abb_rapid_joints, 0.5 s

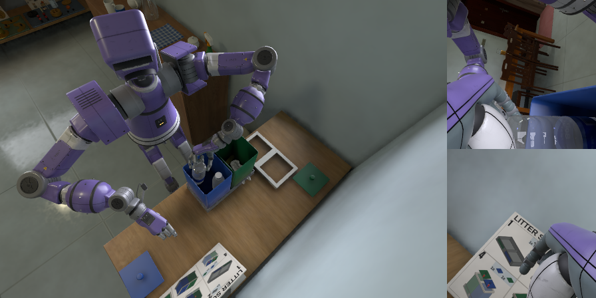R joints 12 72 -21 131 -164 38 -125, 439 -241 241, 41 11 -91, 87 23 43, 27, tips 15 18 124, 15 76 125, 6 43 74, -10 40 66. L joints 121 49 -129 127 -24 21 53, 318 3 287, 34 -52 -78, 69 70 -17, 38, tips 14 -11 125, 14 -82 125, 6 -45 63, -10 -43 56. Torso joints 517. Base. Camera 663 -183 1145, -35 33 -88, 66 75 2
T_ROB_R: MoveAbsJ [12.4,71.7,-20.9,130.9,-163.9,37.9,-125.3], vmax, fine, tool0;
T_ROB_R: g_MoveTo 26.9;
T_ROB_R: Set_thumb [15.2,17.8,123.9];
T_ROB_R: Set_index [14.9,76.0,125.2];
T_ROB_R: Set_middle [6.2,43.5,74.1];
T_ROB_R: Set_ring [-9.8,40.1,65.9];
T_ROB_L: MoveAbsJ [121.2,48.5,-128.6,127.2,-24.3,21.4,52.6], vmax, fine, tool0;
T_ROB_L: g_MoveTo 37.7;
T_ROB_L: Set_thumb [14.3,-10.6,124.5];
T_ROB_L: Set_index [14.2,-81.7,125.3];
T_ROB_L: Set_middle [6.1,-44.9,62.5];
T_ROB_L: Set_ring [-10.0,-43.2,56.0];
Set_torso [516.7];
Set_base [0.0,0.0,0.0];

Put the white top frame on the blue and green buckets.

T_ROB_R: MoveAbsJ [12.4,71.8,-20.8,130.9,-164.0,38.0,-125.3], vmax, fine, tool0;
T_ROB_R: g_MoveTo 27.4;
T_ROB_R: Set_thumb [15.3,17.8,123.9];
T_ROB_R: Set_index [14.9,75.8,125.1];
T_ROB_R: Set_middle [6.2,43.4,73.6];
T_ROB_R: Set_ring [-9.9,40.5,66.3];
T_ROB_L: MoveAbsJ [122.5,48.7,-128.4,127.6,-23.9,22.0,53.4], vmax, fine, tool0;
T_ROB_L: g_MoveTo 50.9;
T_ROB_L: Set_thumb [14.9,-2.1,124.7];
T_ROB_L: Set_index [15.2,-92.0,125.4];
T_ROB_L: Set_middle [6.1,-43.9,73.1];
T_ROB_L: Set_ring [-10.0,-40.7,64.4];
